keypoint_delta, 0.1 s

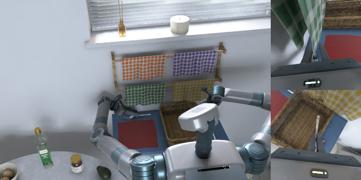R 357 1236 1427, -21 91 37, 87 0 49, 6. L -58 1326 1574, 75 60 27, 33 0 -94, 30. Base. Camera 1364, -3 58 81, 100 5 0

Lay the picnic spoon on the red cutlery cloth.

R464499494493500489479500489 L502502502500501500500501500 B500500500
